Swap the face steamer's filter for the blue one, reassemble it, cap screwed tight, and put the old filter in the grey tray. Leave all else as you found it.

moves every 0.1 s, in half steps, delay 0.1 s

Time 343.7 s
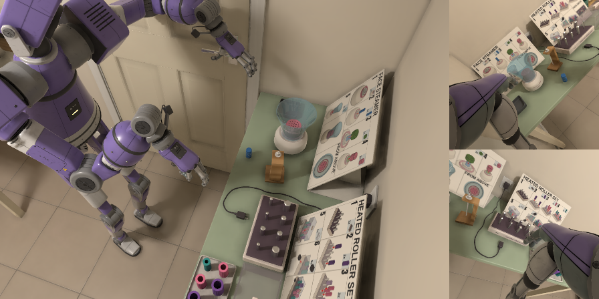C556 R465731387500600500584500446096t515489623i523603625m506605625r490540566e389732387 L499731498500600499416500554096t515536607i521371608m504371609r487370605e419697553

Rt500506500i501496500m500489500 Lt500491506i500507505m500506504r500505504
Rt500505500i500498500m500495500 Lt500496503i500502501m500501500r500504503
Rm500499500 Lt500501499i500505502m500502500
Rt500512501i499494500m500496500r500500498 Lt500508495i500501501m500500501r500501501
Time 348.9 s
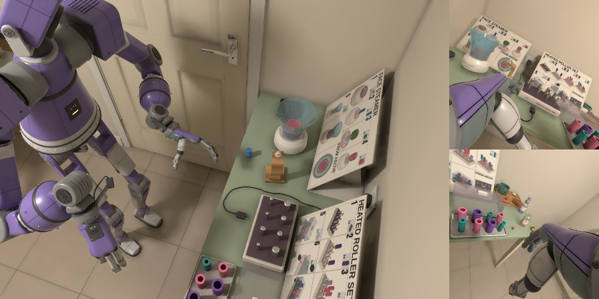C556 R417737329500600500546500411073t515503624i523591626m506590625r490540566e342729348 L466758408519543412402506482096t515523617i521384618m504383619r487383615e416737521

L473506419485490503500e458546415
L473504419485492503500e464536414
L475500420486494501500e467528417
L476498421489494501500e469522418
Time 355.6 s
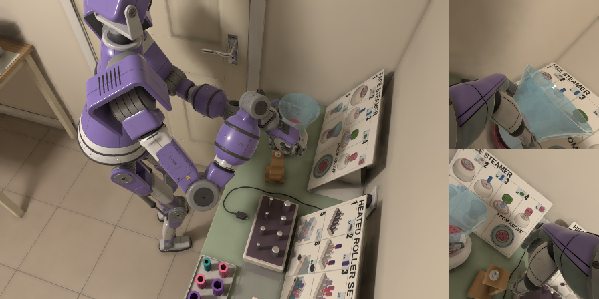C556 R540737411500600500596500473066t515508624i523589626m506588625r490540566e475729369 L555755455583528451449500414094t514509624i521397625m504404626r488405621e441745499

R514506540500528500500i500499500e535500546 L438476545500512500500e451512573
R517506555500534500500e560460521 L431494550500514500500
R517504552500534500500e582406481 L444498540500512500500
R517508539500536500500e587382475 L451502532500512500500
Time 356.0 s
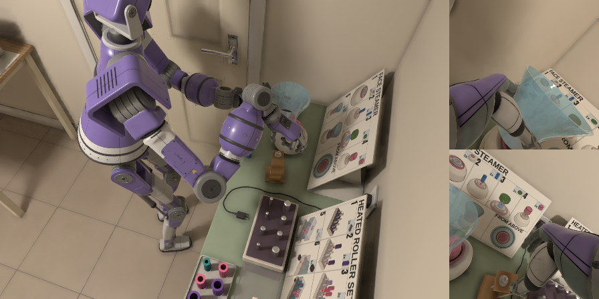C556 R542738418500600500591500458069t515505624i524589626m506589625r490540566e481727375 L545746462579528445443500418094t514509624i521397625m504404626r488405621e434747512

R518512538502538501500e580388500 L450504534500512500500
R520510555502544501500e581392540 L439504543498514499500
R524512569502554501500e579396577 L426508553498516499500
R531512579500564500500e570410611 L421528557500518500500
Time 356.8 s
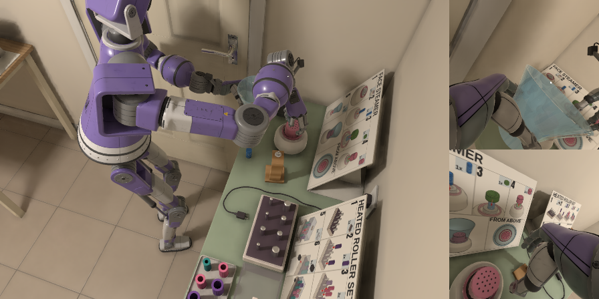C556 R552743442499600500543500410069t515505624i524589626m506589625r490540566e510690401 L520754479567528431428500430094t514509624i521397625m504404626r488405621e408741538

R515540538500532497500e490498585 L477582515500508500500
R509540515501514498500e492508542 L484556510500506500500
L492530504
R500508500
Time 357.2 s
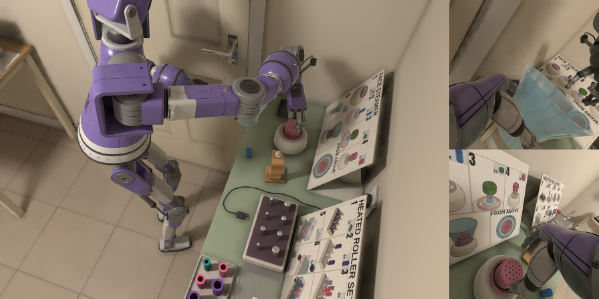C556 R556749453500600500514500401069t515505624i524589626m506589625r490540566e508689420 L514772483561527426423500436094t514509624i521397625m504404626r488405621e397745527

hold
hold
Lt503477504m500503500
Rm500499500
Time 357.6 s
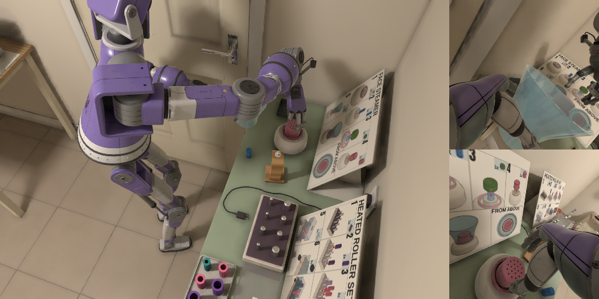C556 R556752454500600500513500401069t515505624i524589626m506589625r490540566e508689420 L513774483560528425422500437094t514509624i521397625m504404626r488405621e397745526

R500512500
R499528502
R497542503
R499544502t500502500i500499500m500498500
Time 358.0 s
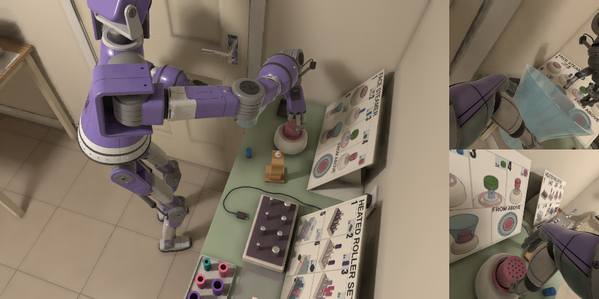C556 R556753454500600500513500401069t515505624i524589626m506589625r490540566e508690421 L513774483560528425422500437093t515508624i521397625m504404626r488405621e397745527

R500538500t500508500i500493500m500493500
R500530500t500512500i500489500m500488500
R500522500t500511500i500489500m500489500
R500516500i500498500m500497500r500500499
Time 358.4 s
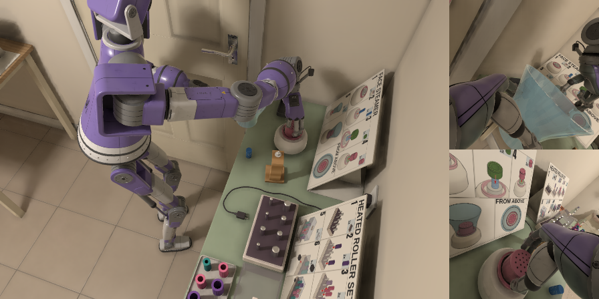C556 R556762454500600500513500401055t515512624i524583626m506582625r490540566e506695423 L513774483560528425422500437093t515508624i521397625m504404626r488405621e397745527

R500510500t501520497i499493499m500492498r500500497
Rt503535491i498485497m500485495
Rt504540488i498481497m500482494r500500497
Rt504541487i498478496m500479494r500500497
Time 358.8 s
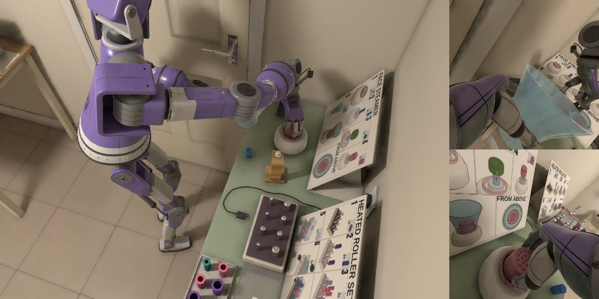C556 R556764454500600500513500401049t515515624i524580625m506579625r490540564e506695424 L513774483560528425422500437093t515508624i521397625m504404626r488405621e397745526

Rr500500497
Rt504538488i498480496m500480494r500500497
Rt503534490i498482497m500482495r500501497
R501504498500496500500t503529493i498485498m500485497
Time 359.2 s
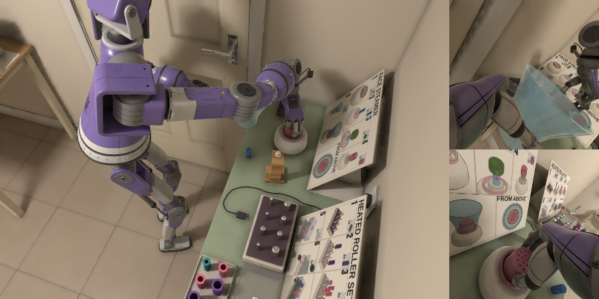C556 R556764454500600501514501401048t515516624i525580625m506579625r490540560e506695424 L513774483560528425422500437092t515508624i521397625m504404626r488405621e397745526

R501506498500488500500t503526494i498487498m500487497r500501497
R501506498500472500500t502524495i498488498
R501506498498458499500t501520497i498490499m500489498 L500500500
R503504500500446500500t499508499i500495500m501496499r500500501e513488449
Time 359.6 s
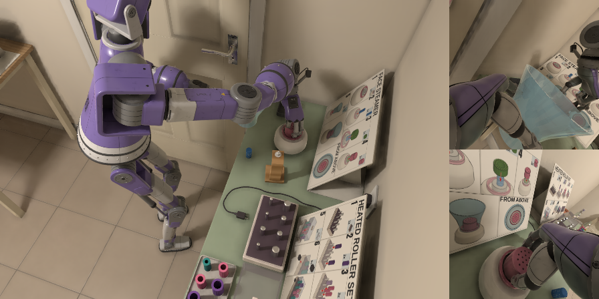C556 R556764454500600500522500402049t517516624i524580625m505579625r490542557e507695421 L513774483560528425422500437092t515508624i521397625m504404626r488405621e397745526

R503504500500436500500t499500500i501500500m501500500
R503502500500422500500t499500500i501500500m501501500
R501502498500410500500t499502500r500499505e509476419
R500500500500404500500t499509500i499496500m501497500r500499507
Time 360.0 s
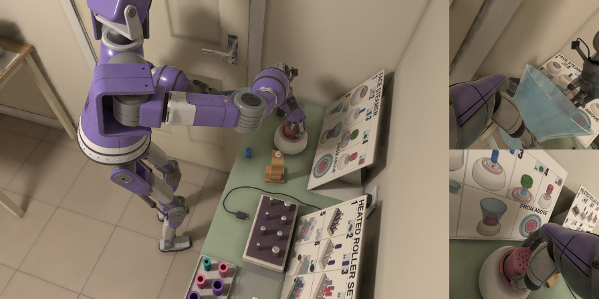C556 R556764454500600500561500421052t516513624i524580625m505580625r490542558e509693409 L513774483560528425422500437092t515508624i521398625m504404626r488405621e396745526

R498500499500402500500t499518498i499492500m500492499r500500504
R500500497500404500500t501527495i498488499m500488498r500501499e497474418
R500500497500402500500t501525495m500488497r500500497
R500500497502404501500t501522496i499491499m500490498r500500497
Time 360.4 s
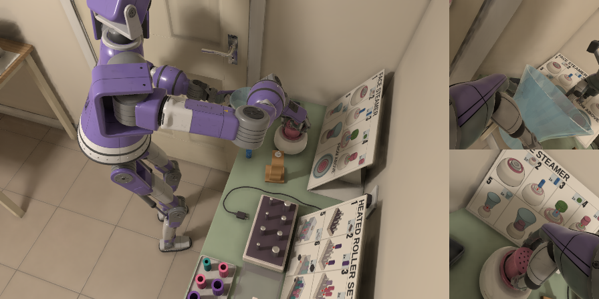C556 R556764454500600500597500477050t516515625i524579626m506580625r490541563e509688393 L513774483560528425422500437092t515508624i521398625m504404626r488405621e397745526

R501498496502402501500t500519497i499492499m500492498r500500497e486472437
R501500496502406501500t500516498i500494499m500493499
R500500497500406500500t500513498i500495499m500494499r500500498
R501500498500420500500t500506500i500497500m500497500r500501500e503458497
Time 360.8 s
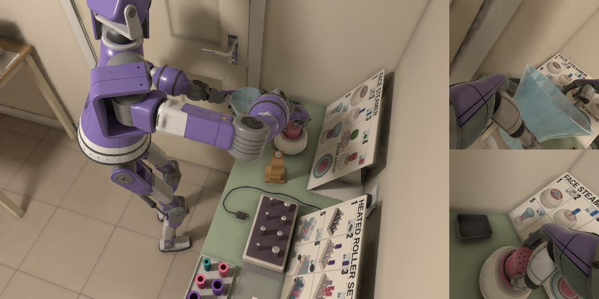C556 R556764454500600500590500543050t517515625i524579626m506580625r490541559e507682381 L513774483561528425422500437092t515508624i521398625m504404626r488405621e397745526

R501500498502442501500t500499500i499500500m500499500r500500501 Lt501478504i500512503
R504500498502454501500t500499500i500501500m500501500
R503500500500468500500t500499500i500501500m500502500
R503498500501484498500t500498500i500502500m500502500
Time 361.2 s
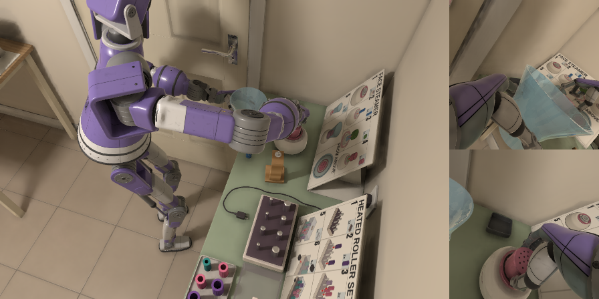C556 R556764454500600500564500577052t517513625i524580626m506581625r490541559e508675382 L513774483561528425422500437093t515509624i521398625m504404626r488405621e396745526

R501498498500504500500t499497500i500504500m500504500e499504494
R501500498500524500500t498496500m500503500r500499503e498506493
R499502502500538500500r500499505
R499500502500548500500t499499500r500499505
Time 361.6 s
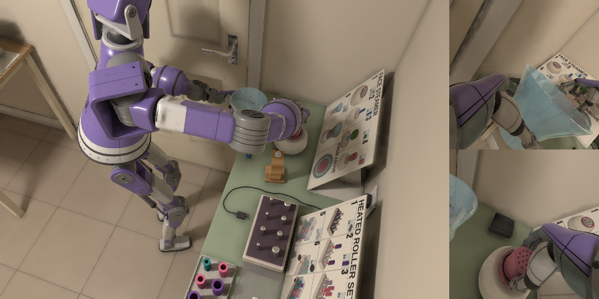C556 R556764454500600500561500579059t516510625i524584625m506584625r490541560e508676381 L513774483560528425422500437093t514508624i521397625m504403626r488405621e397745526

R497502500499568502500
R502500501500588500500r500500502
R502498501500600497500e506536533
R502498501500606497500
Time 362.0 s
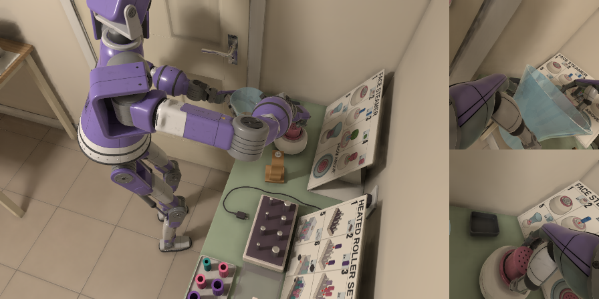C556 R556764454499600500590501544061t515508625i524585625m506585625r490540565e507682381 L513774483560528425422500437093t514508624i521397625m504403626r488405621e396745526

R500500503498606499500e513524573
R500502500500606500500
R499500502500608500500e507524593
R497500500499608502500
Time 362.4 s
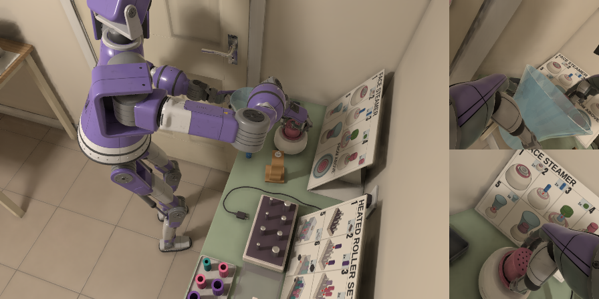C556 R556764454500600501596500471061t515509625i524585625m506585625r490540566e509688393 L513774483561528425422500437093t514508624i521397625m504403626r488405621e397745526

R499500502497606500500
R497504500497606503500i500498500m500498500 Lt502479504i499512503m500505500
R496502502499596502500t500503500i500495500m500495500e486518597
R496500502499580502500
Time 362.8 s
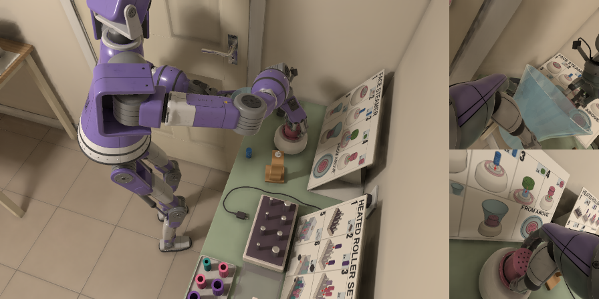C556 R556764454501600501550500413061t515509625i524584625m506585625r490540566e508694413 L513774483561528425422500437093t514508624i521397625m504403626r488405621e396745526

R499500502498550499500t499504500i500495500m500495500
R497500500500520500500t499503500
Rt500504500i499500500m501500500
R499500502500496500500t500505499i499497499m500497499
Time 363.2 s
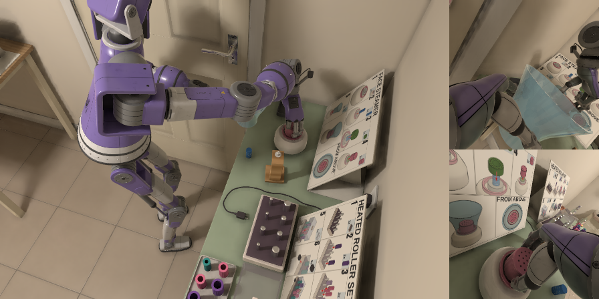C556 R556764454501600500513500401053t515512625i524580626m506580626r490540566e506695424 L513774483560528425422500437093t515508624i520397625m504403626r488405621e397745526

R500500503499472502500t501520497i499489499m500490498r500501498
R500500500499444502500t502533492i498482497m499482495r500500497
R500500500500418500500t502531493r500500497
R500500500501402498500t501528494r500500497e517474406
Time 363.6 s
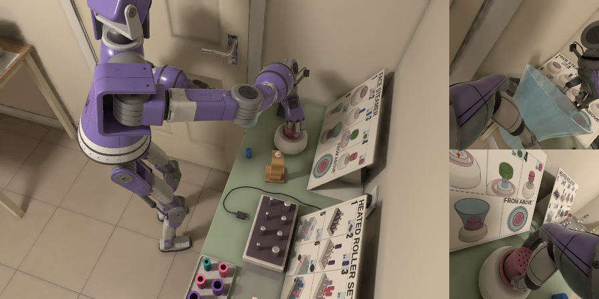C556 R556764454500600500532500405050t515514624i524579625m506579625r490541564e507695419 L513774483560528425422500437093t515508624i520397625m504403626r488405621e397745526

R500500500502394501500t501522496i499487498m500487497r500500497
R498500499502394501500t501517497i500490499m501490498r500500497
R500500500500394500500t500513498i500492499m501492498r500501497e499470406
R500500500500394500500t500510499i500494499m500494499r500501497
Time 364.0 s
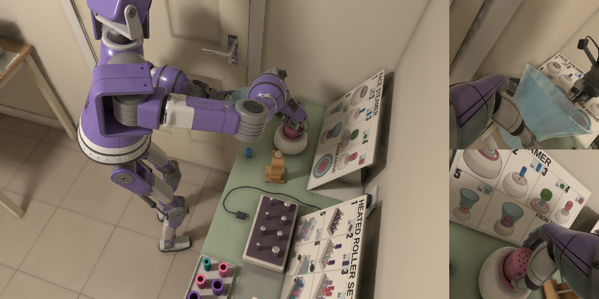C556 R556764454500600500586500450050t515514624i524578625m506578625r490540560e510690400 L513774483560528425422500437093t515508624i520397625m504403626r488405621e396745526

R500500500500394500500t500508499m500495499
R498500499502394501500i499495499r500501498e487472427
R498500499502398501500t500510499i499494500m500494499
R498500499500400503500t500511499
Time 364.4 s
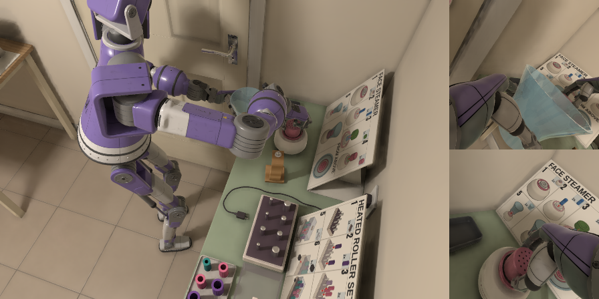C556 R556764454500600499598500522051t515513624i524578625m506579625r490542557e508684384 L513774483560528425422500437093t515508624i520397625m504403626r488405621e396745526

R498500499502418501500t500505500i500497500m500497500e501462493
R501500498502440501500t500499500i500499500m500499500r500499501
R501500498502454501500t500498500i500501500m500501500
R503500500500466500500t501497500i500501500m500501500
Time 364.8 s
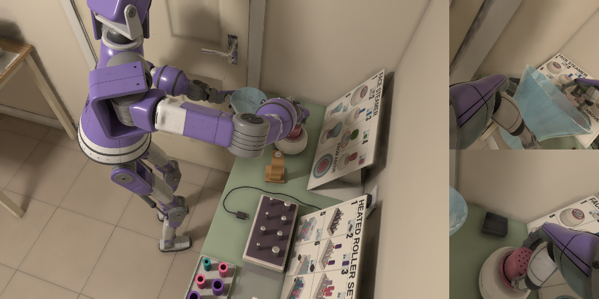C556 R556763454500600500568500573052t515513624i524579626m506580626r490542557e507677380 L513774483561528425422500437093t515508624i520397625m504403626r488405621e397745526

R503500500500480500500t500497500i500502500m500502500
R500500500500498500500t500496500i500504500m500504500
R500500500500522500500t500498500r500500501e499504494 Lt501480503
R499500502500538500500r500499505
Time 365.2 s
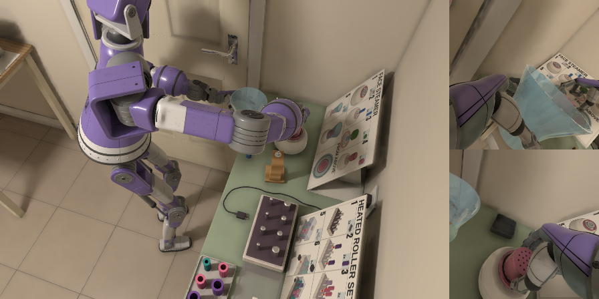C556 R556764454500600500556500583058t515509624i524582626m506582626r490541557e508676381 L513774483560528425422500437093t515508624i520397625m504403626r488405621e396745526

R500500500500550500500r500499506
R500498500500566500500r500499506
R503500500500586500500r500500504
R502500501501600498500e505536532
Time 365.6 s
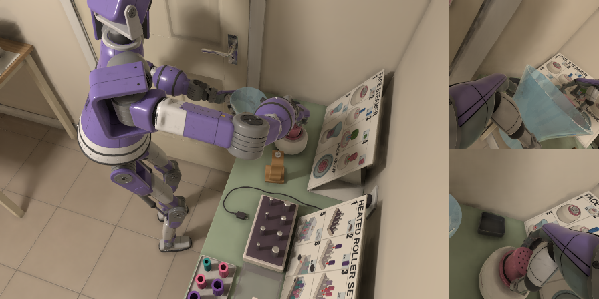C556 R556764454499600500580501559061t515508624i524584626m506585626r490540563e507680380 L513774483560528425422500437091t514507624i520397625m504404626r488405621e397745526

R502498501500606497500
R500500503498606499500r500500501
R499502502499606502500e513526585
R499502502499606502500
